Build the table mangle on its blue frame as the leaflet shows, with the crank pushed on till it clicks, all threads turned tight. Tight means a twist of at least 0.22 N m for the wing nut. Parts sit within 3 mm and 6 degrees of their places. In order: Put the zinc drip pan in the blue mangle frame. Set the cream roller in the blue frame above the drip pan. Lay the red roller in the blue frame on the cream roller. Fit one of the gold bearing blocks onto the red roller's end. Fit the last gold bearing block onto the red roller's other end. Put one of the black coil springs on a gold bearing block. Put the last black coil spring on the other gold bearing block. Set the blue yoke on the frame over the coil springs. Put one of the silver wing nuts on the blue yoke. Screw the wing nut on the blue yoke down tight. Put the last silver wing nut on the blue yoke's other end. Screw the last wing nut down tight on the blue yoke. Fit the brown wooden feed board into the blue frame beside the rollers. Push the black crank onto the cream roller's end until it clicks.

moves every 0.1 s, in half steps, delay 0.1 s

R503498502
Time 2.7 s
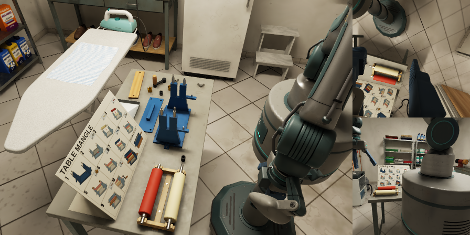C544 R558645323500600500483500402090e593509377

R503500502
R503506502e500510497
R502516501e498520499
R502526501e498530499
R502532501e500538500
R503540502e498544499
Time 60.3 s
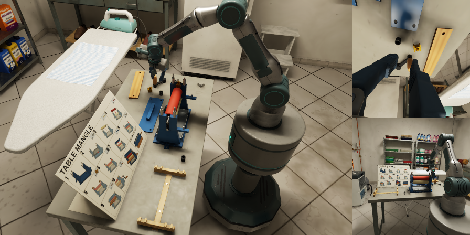C544 R467702533492593535402486514032e550589489

R465540480517458483500
R474530484515466486500
R479524488513474489500
R484516491507482493500
R490510493505488493500
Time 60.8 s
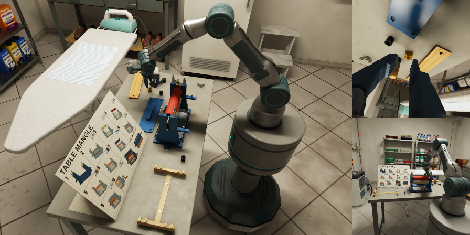C544 R460710529492590543401498486032e543595486

R497502498
hold
hold
R501498498
R500502500
R500518510499498502500
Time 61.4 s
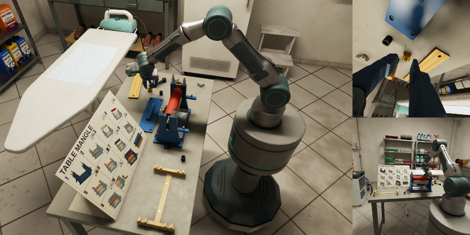C544 R459711528492589544402500483032e541597486

R499538522
R499548526500498500500
R498544523
R500532517
R503520512
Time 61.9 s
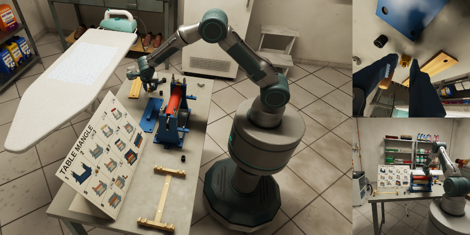C544 R458720533492589544402500481032e537602489

R504508505
hold
hold
R501498498500500500468
hold
hold
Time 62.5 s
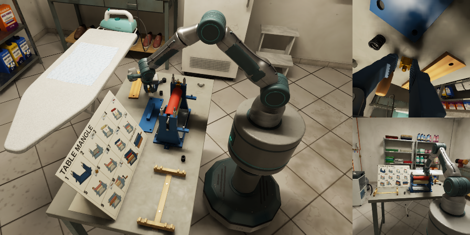C544 R458723535491589544402500481032e536604490

hold
hold
hold
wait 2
R502470497500498503500
R504442491500494503500
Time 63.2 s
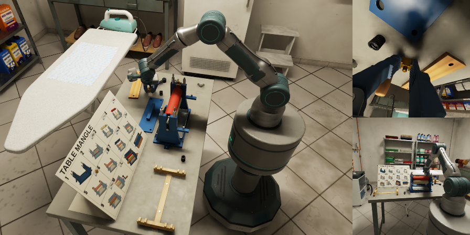C544 R458723535492589544402500481024e536604490

R512414469499488502500
R520408448500482500500
R526408430500476500500
R527414421498474499500
R529422415498474499500
